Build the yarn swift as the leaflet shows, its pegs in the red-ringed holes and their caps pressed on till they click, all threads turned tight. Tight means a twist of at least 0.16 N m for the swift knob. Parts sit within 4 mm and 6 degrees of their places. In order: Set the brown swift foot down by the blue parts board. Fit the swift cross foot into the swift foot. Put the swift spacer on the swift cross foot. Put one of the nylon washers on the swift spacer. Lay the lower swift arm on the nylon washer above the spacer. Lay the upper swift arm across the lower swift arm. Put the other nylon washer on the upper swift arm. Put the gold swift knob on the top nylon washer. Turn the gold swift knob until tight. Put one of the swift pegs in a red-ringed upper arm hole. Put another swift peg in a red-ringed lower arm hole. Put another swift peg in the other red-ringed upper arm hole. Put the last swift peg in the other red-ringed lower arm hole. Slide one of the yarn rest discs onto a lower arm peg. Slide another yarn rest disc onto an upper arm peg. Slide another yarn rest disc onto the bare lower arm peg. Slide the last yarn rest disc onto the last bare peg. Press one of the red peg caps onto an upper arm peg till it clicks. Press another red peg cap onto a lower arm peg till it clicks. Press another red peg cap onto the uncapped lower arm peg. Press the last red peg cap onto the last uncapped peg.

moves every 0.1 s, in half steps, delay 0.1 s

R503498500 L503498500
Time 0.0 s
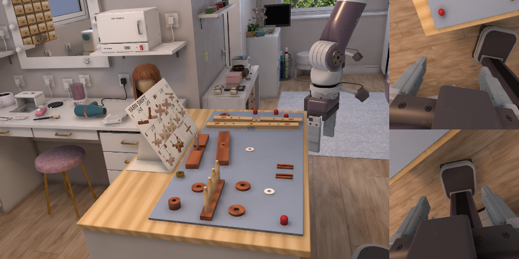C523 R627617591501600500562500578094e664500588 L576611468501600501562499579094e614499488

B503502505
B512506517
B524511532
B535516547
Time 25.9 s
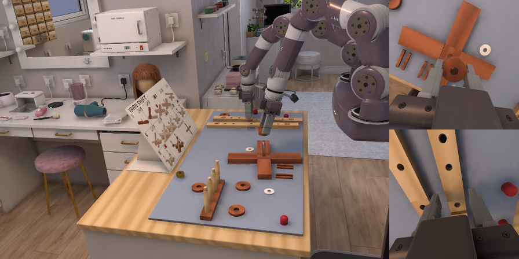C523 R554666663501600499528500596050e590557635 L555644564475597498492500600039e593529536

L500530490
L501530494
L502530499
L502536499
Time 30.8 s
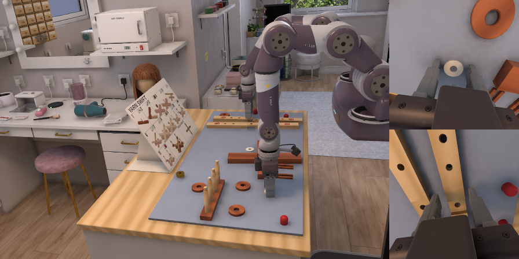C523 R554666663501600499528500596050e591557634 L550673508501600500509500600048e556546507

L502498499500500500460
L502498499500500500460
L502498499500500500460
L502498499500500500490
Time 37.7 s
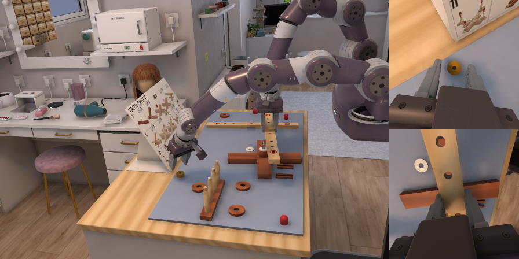C523 R562647572501600501599500486035e596529579 L472661544474589538582499558045e545573512

hold
L503498500
hold
hold
hold
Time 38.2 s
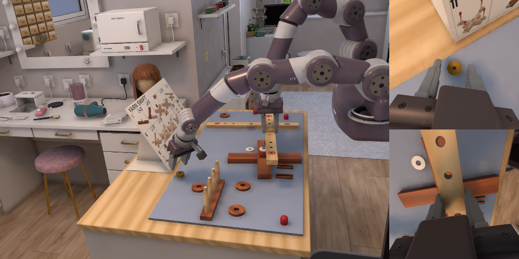C523 R562647570501600500599499484035e596529578 L472661544474589538582499558045e545573512

R504498502 L504498502
hold
L502496503
hold
hold
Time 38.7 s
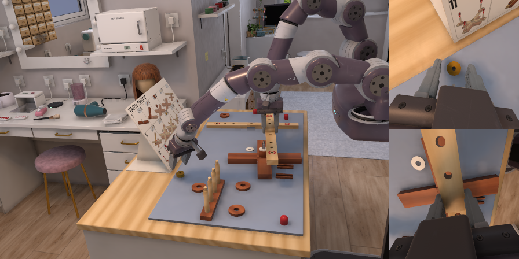C523 R562647571501600500599499484035e596529578 L472661544474589538582499558045e545573512

R490502503
R476508505
R473514507
R479520505 L503498500
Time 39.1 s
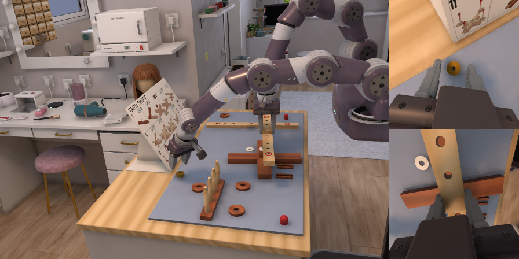C523 R558649571501600500599499484035e594531579 L472661544474589538582499558045e545573512

R490524503
R498526501
R503528500
R503528500
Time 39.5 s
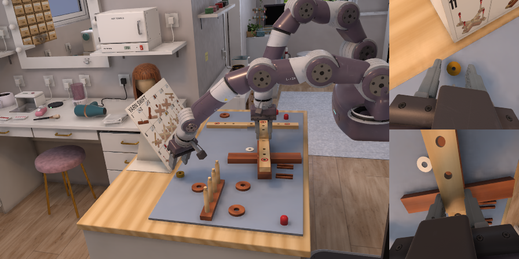C523 R556655572501600500599499484035e590536579 L472661544474589538582499558045e545572512

R501524502
R503516500 L503498500
R503506500
hold
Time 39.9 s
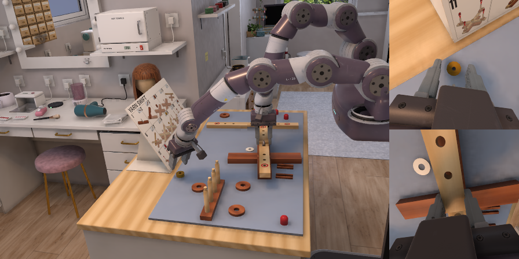C523 R556660572501600500599499484035e588540578 L472661544474589538582499558045e545573512

hold
R503498500500500500512
hold
hold
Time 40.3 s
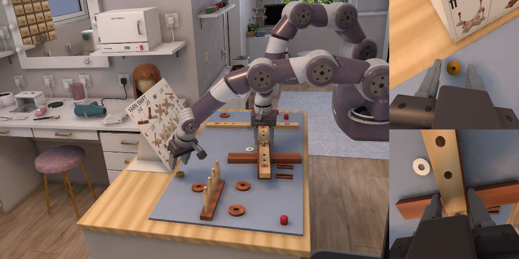C523 R556660572501600500599499484047e587540578 L472661544474589538582499558045e545573512

hold
R501490502
R501474502
R502464506500496500503
R502462516500490500500
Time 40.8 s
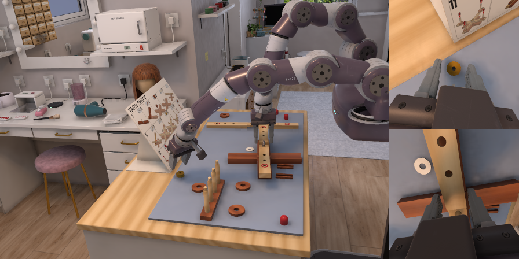C523 R556657572501600500599499484047e588538578 L472661544474589538582499558045e545573512

R498468531500482500500
R494476549500474500500
R494482562502468499500
R493486565502464499500
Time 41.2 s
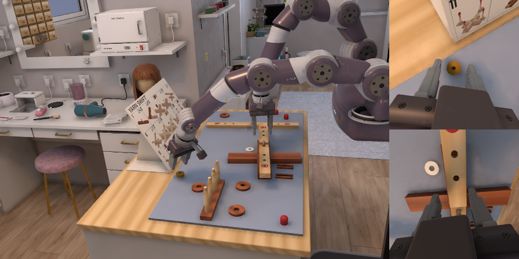C523 R555651578501600499600499497050e591533583 L472661544474589538582499558045e545573512

R493492565500462500500
R493496568501462502500
R493498568501464502500
R493500568502464499500
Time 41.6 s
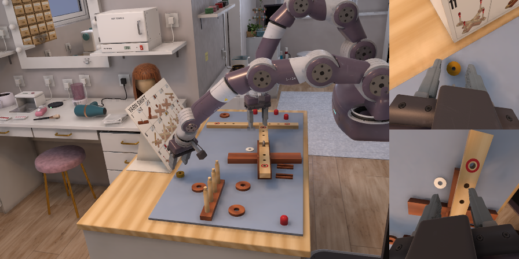C523 R553649593501600499597499525050e591533592 L472661544474589538582499558045e545573512

R493504568502462499500
R493506565501462502500
R491506566501462502500
R494508566503462500500
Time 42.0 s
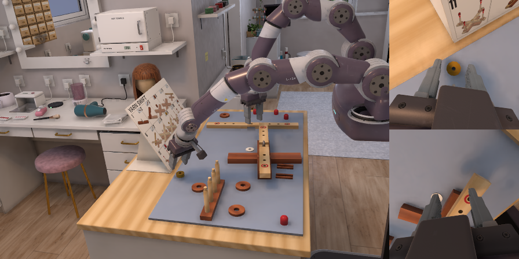C523 R551650607501600499586500551050e590535600 L472661544474589538582499558045e545573512

R493512565503464500500
R493514565500464500500
R491516566500462500500
R491520566501462502500
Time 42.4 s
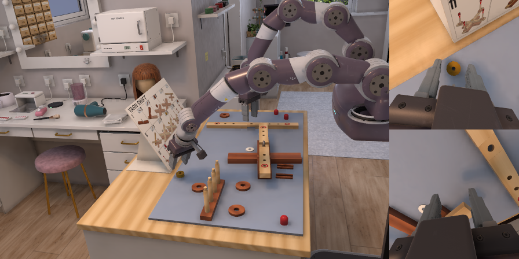C523 R549653622501600499568500573050e589539609 L472661544474589538582499558045e545572512

R493524568503462500500
R493526568503464500500
R492530563501464502500
R493534558501466502500
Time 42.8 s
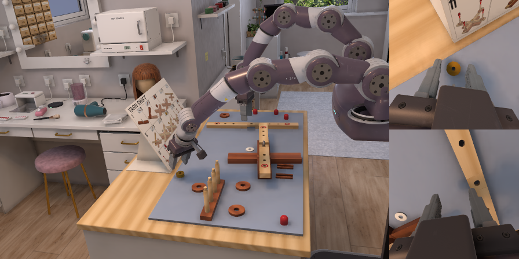C523 R547658636501600499544500590050e587546618 L472661545474589538582499558045e545572512

R496532548501472502500
R498526534503480500500
R497518520503490500500
R498506507501496502500
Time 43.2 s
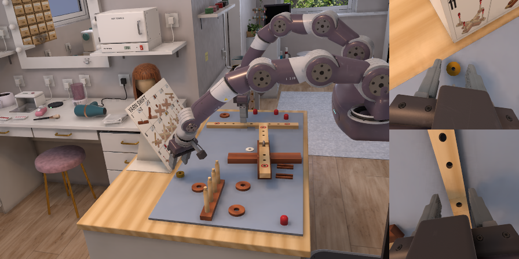C523 R545665647501600499524501597050e586555625 L472661545474589538582499558045e545572512

hold
R503498498500500500500
hold
hold
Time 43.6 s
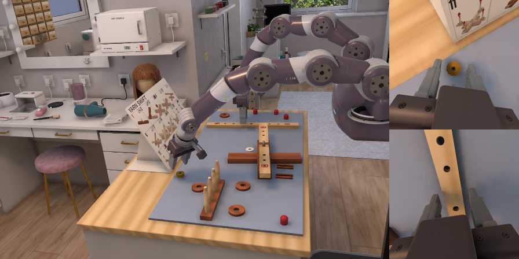C523 R545666648501600499522501598050e585556626 L472661545474589538582499558045e545572512

hold
hold
R500498497
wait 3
R500506497
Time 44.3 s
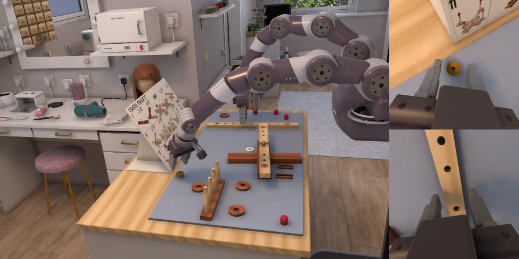C523 R545666648501600499522501597050e585556625 L472661545474589538582499558045e545572512

R499516496
R499524496
R500524497
R502520499
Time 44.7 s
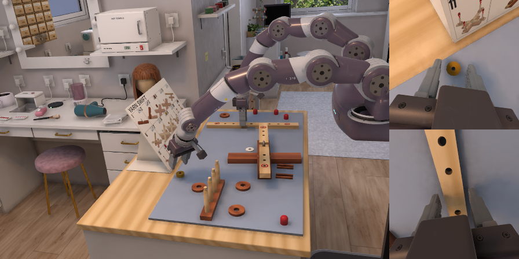C523 R545670647501600499522501597050e584559625 L472661545474589538582499558045e545572512

R503514500
hold
hold
R502498499501500502460
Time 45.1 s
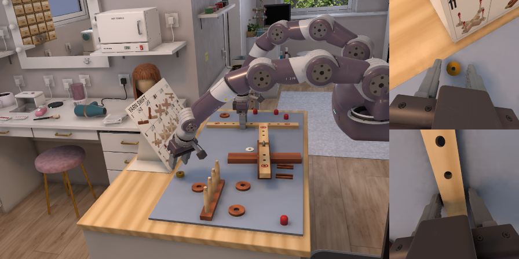C523 R545673647501600499522501597050e584562626 L472661545474589538582499558045e545572512

R502498499500500500460
R502498499500500500464
hold
R502494499
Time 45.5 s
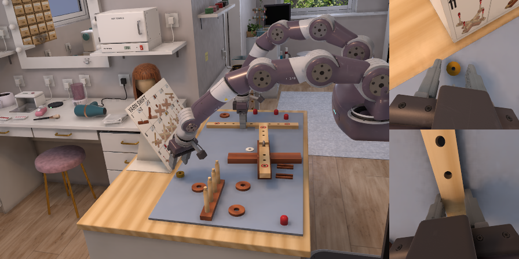C523 R545673647500600500522500597035e584562626 L472661545474589538582499558045e545572512

R500480497
R502462493
R502442479
R502426459
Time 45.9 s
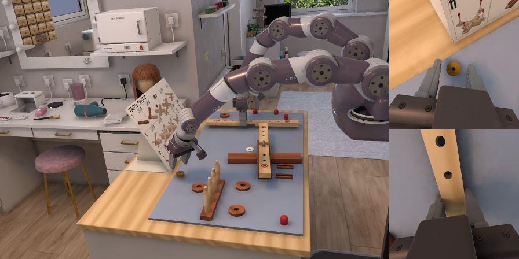C523 R545668646500600500522500597035e584558625 L472661545474589538582499558045e545572512

R503426433499498498500
R504436415499496498500
R504448400
R503458396499498498500
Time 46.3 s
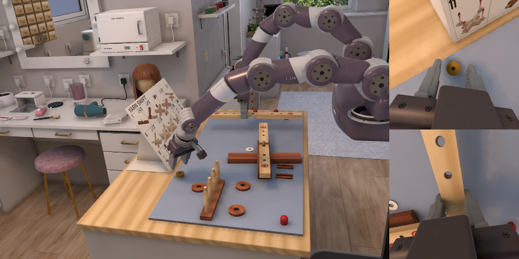C523 R545653631500600500521500598035e587544616 L472661545474589538582499558045e545572512

R502468392499496498500
R504476390
R505484389497496500500
R504488388
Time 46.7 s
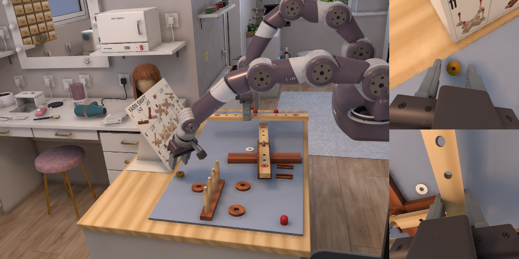C523 R545648608500600501520499598035e588536602 L472661545474589538582499558045e545573512

R504492388499496498500
R502494389
R503498396497496500500
R503500406
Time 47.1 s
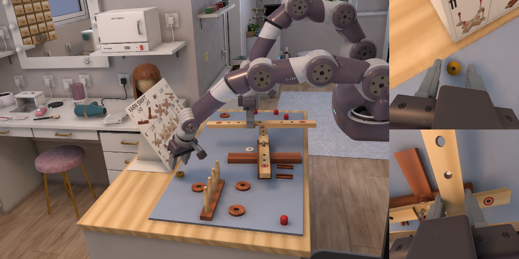C523 R545646584501600501518499598035e589534588 L472661544474589538582499558045e545573512

R502500429
R503500450
R504500475
hold
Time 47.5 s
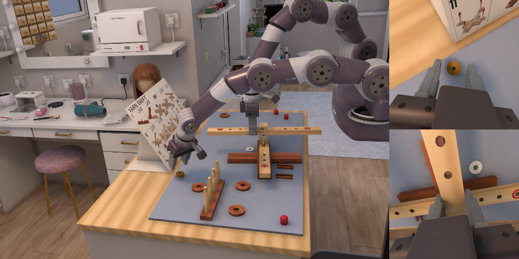C523 R545647570501600500517500599035e589535579 L472661544474589538582499558045e545573512

hold
hold
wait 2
R502498503
hold
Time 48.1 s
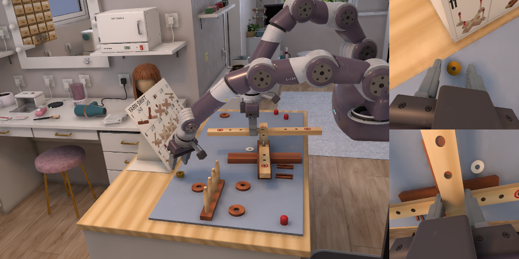C523 R545647570501600500516500599035e589535579 L472661544474589538582499558045e545573512

R504498502
hold
R503496500
R502498499
R503504490
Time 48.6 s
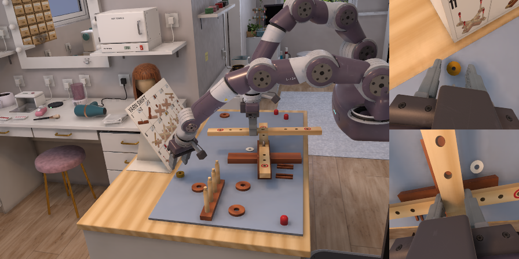C523 R545647570501600500516500599035e589535579 L472661544474589538582499558045e545573512

R503512480
R500520473
R500526470
R503526480
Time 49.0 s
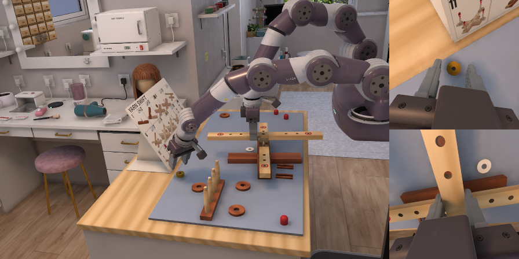C523 R545651566501600500517500599035e587538576 L472661544474589538582499558045e545573512

R501524492
R502524499
R504524502
R501518502
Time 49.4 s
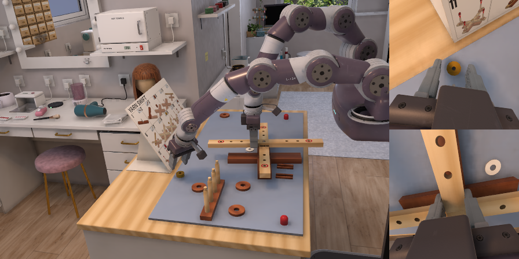C523 R545657564501600500516500599035e585542574 L472661544474589538582499558045e545572512

R501514502
R503506500
hold
hold
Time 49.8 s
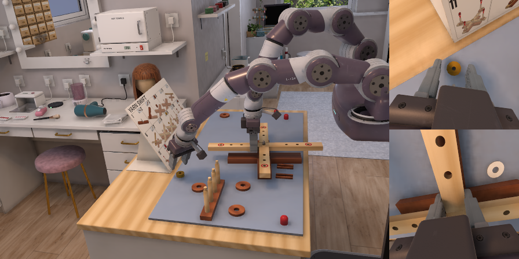C523 R545660564501600500517500599035e584545574 L472661544474589538582499558045e545572512

hold
R503498500500500500512
hold
hold
hold
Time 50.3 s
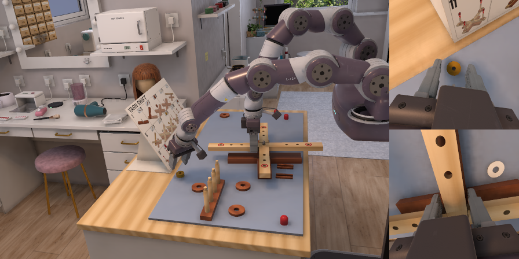C523 R545660564501600500516500599047e584545574 L472661544474589538582499558045e545573512

R502490503
R502472503
R502456509
R501448522500502500500
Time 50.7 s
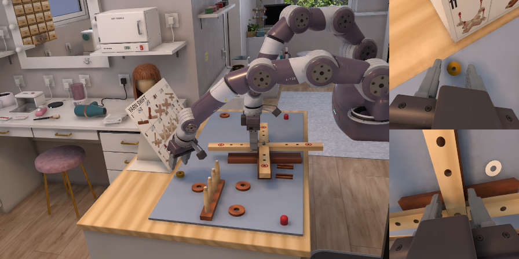C523 R545656564501600500516500599047e585543574 L472661544474589538582499558045e545573512

R500452540500506500500
R500468560500508500500
R498498568502510499500
R498536568502510499500
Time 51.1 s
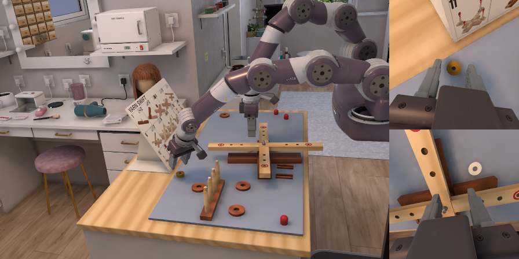C523 R545648574500600499521501598047e588536580 L472661544474589538582499558045e545573512

R497566557500508500500
R501582542
R500578527501502502500
R502560516501502502500
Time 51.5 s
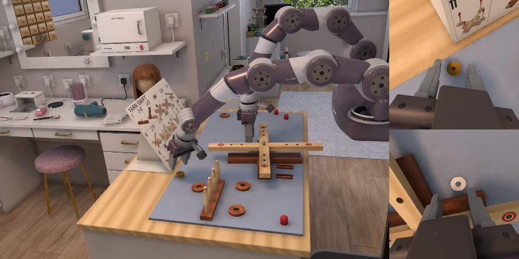C523 R544663585501600499526501597047e582545587 L472661544474589538582499558045e545573512

R503534508
R504514502
hold
hold
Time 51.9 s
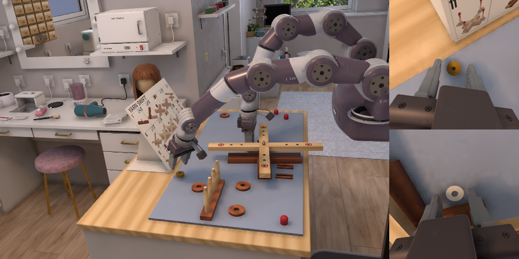C523 R544670586501600500527500596047e579552588 L472661544474589538582499558045e545572512

hold
R501508502
R502516503
R502516503
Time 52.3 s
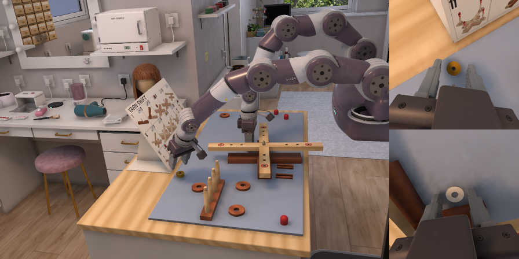C523 R544671587501600500527500596047e579552588 L472661544474589538582499558045e545572512

R503514500
hold
hold
R503498500
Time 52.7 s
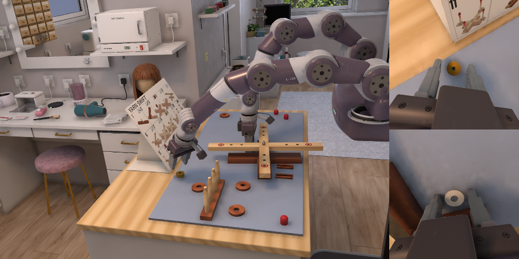C523 R544674587501600500527500596047e578555588 L472661544474589538582499558045e545572512

R503498500500500500460
R501498502500500500460
R501498502500500500460
hold
R503498500500500500460
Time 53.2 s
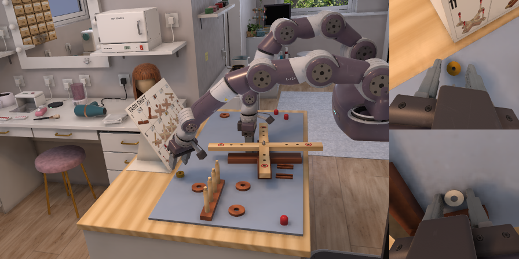C523 R544674587501600500527500596032e578555588 L472661544474589538582499558045e545572512

R503498500500500500490
R503492500500500500490
R502478499500500500490
R502456499
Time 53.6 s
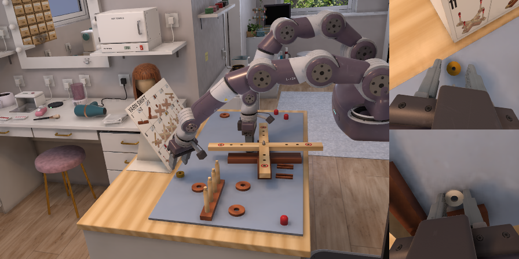C523 R544672587501600500527500596032e578554588 L472661544474589538582499558045e545572512

R503436498
R509424488
R516418471
R523424451
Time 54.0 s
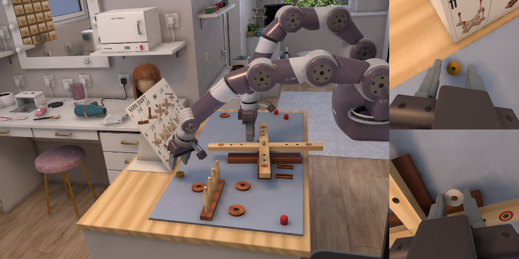C523 R545658585500600500527500596032e583544587 L472661544474589538582499558045e545572512

R530438433
R534452425
R534462428
R528472440
